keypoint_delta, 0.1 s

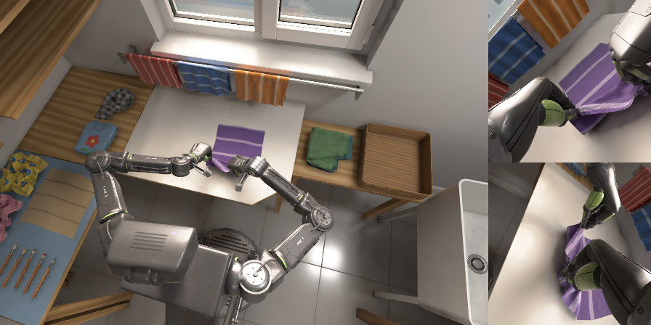R -105 1038 384, -1 100 0, -82 -1 57, 0, tips 12 45 123, 21 43 123, 2 53 127, -13 47 122, -28 49 110. L -232 1015 461, 7 99 15, -40 17 -90, 0, tips 15 -43 124, 17 -55 126, 3 -51 126, -13 -47 121, -27 -49 109. Base. Camera 1887, -6 92 39, 100 7 0

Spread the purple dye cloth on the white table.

R510486517497499492496500490t506521490i499493496m502490495r500500500l500500500 L502500504497500494497501494t503474487i503517494m502509496r500500500l500499500 B500500500
